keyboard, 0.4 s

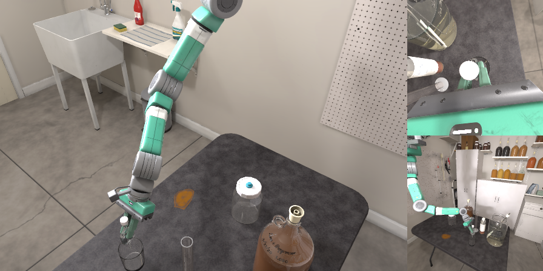R -224 832 562, -31 86 -40, -79 0 62, 15. Camera 1011, 1 63 78, 100 -1 0

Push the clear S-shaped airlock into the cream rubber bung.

> r19 w1 x15
